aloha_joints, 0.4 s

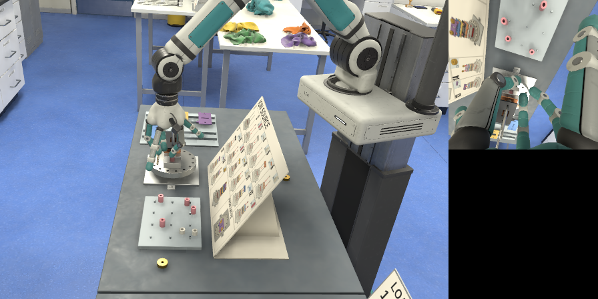R joints 2 39 98 0 44 53, 618 -22 153, 0 0 -100, 58 -82 0, 23, tips 0 -19 147, 112 -36 130, 11 16 147, -11 16 147, -113 -37 129. Torso joints 803. Base. Camera 911 1027 793, -35 -79 -50, -93 37 8
[0.039, 0.672, 1.710, -0.004, 0.762, 0.920, 0.15, 0.000, -0.019, 0.147, 0.112, -0.036, 0.130, 0.011, 0.016, 0.147, -0.011, 0.016, 0.147, -0.113, -0.037, 0.129, 0.803, 0.000, 0.000, 0.000]

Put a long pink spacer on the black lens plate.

[-0.039, 0.838, 1.616, -0.003, 0.687, 1.326, 0.15, 0.000, -0.019, 0.147, 0.113, -0.036, 0.129, 0.012, 0.016, 0.147, -0.012, 0.016, 0.147, -0.113, -0.037, 0.129, 0.803, 0.000, 0.000, 0.000]
